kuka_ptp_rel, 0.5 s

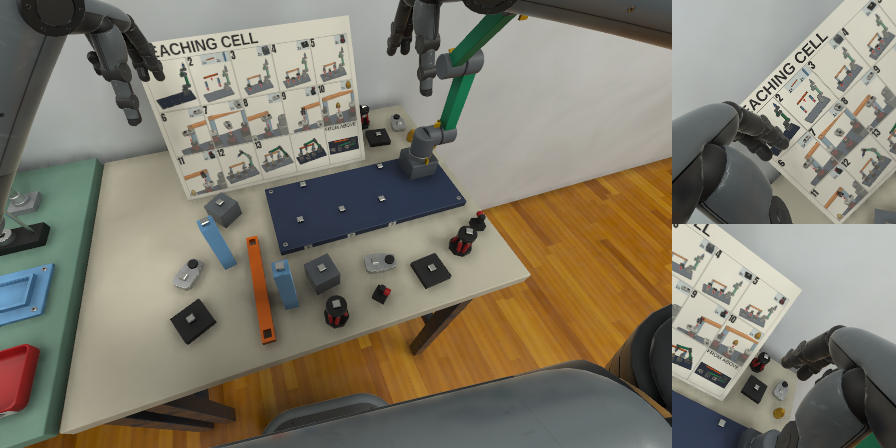R joints 79 90 -55 129 80 -77 61, 544 -214 295, 0 0 -100, 100 0 0, 96, tips 17 -13 122, 29 106 124, 6 107 125, -18 107 121. L joints 50 43 -17 120 47 -111 45, 570 173 284, 0 0 -100, -100 6 0, 91, tips 17 7 124, 28 -99 125, 6 -100 125, -13 -40 67. Torso joints 538. Base. Head -11 54. Camera 122 -15 523, 57 -12 -81, -20 -98 0

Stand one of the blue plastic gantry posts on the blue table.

R: PTP_REL {A1 -0.14, A2 0.02, A3 -0.08, A4 -0.09, A5 -0.07, A6 0.18, A7 -0.10}
L: PTP_REL {A1 -12.23, A2 8.66, A3 4.17, A4 10.92, A5 17.85, A6 14.47, A7 -18.46}
L: GRIP(45.6)
L: SET_thumb({thumb_x 0.2, thumb_y -18.9, thumb_z -0.1})
L: SET_index({index_x -1.8, index_y 19.5, index_z 0.2})
L: SET_middle({middle_x 0.0, middle_y 18.1, middle_z 0.0})
